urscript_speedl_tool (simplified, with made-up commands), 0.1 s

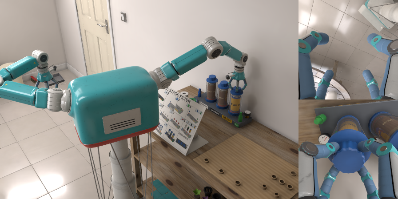R 507 1036 1803, 1 100 0, 27 0 96, 43, tips 0 -27 122, 28 0 123, 0 29 122, -28 0 122. L -626 913 1648, 0 100 0, 96 0 29, 80, tips 0 46 123, 47 0 123, 0 -47 123, -46 0 123. Base. Camera 1259, -2 52 86, 100 5 0

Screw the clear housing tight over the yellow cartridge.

right: speedl(in_tool([-0.005, -0.003, 0.002, 0.04, 0.00, -0.25]), a=5)
right: rq_move(161)
right: set_thumb([0.000, -0.013, 0.003])
right: set_index([0.015, 0.000, 0.002])
right: set_middle([0.000, 0.014, 0.002])
right: set_ring([-0.013, 0.000, 0.003])
left: speedl(in_tool([0.000, 0.000, 0.000, 0.00, 0.00, 0.00]), a=5)
left: rq_move(94)
left: set_thumb([0.000, 0.000, 0.000])
left: set_index([0.000, 0.000, 0.000])
left: set_middle([0.000, 0.000, 0.000])
left: set_ring([0.000, 0.000, 0.000])
set_base([0.000, 0.000, 0.00])
